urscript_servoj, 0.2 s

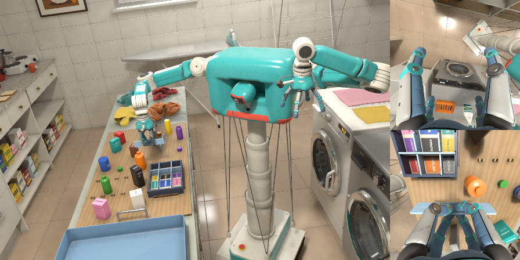R joints 25 74 -26 114 -103 93 -42, 378 -420 154, 1 0 -100, -19 -98 -1, 2, tips 0 -7 122, 8 0 122, 0 8 122, -8 0 122. L joints 74 80 -33 120 -63 115 -25, 327 322 422, 0 0 -100, 0 -100 0, 126, tips 0 73 123, 73 0 123, 0 -73 123, -73 0 123. Torso joints 567. Base. Camera 1483 644 996, -72 -50 -47, -51 85 -12
servoj([0.4304, 1.2924, -0.4473, 1.9819, -1.7940, 1.6278, -0.7400]) # right
rq_move(251) # right
set_thumb([0.000, -0.007, 0.122]) # right
set_index([0.008, 0.000, 0.122]) # right
set_middle([0.000, 0.008, 0.122]) # right
set_ring([-0.008, 0.000, 0.122]) # right
servoj([1.2997, 1.4045, -0.5743, 2.0983, -1.0940, 2.0063, -0.4351]) # left
rq_move(0) # left
set_thumb([0.000, 0.073, 0.123]) # left
set_index([0.073, 0.000, 0.123]) # left
set_middle([0.000, -0.073, 0.123]) # left
set_ring([-0.073, 0.000, 0.123]) # left
set_torso([0.567])
set_base([0.000, 0.000, 0.0000])

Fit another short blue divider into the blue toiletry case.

servoj([0.5705, 1.1537, -0.5360, 1.9535, -1.8544, 1.6983, -0.6459]) # right
rq_move(255) # right
set_thumb([0.000, 0.019, 0.100]) # right
set_index([-0.027, 0.000, 0.088]) # right
set_middle([-0.001, -0.027, 0.087]) # right
set_ring([0.029, 0.000, 0.086]) # right
servoj([1.2986, 1.4050, -0.5742, 2.0988, -1.0938, 2.0056, -0.4353]) # left
set_base([0.000, 0.000, -0.0003])
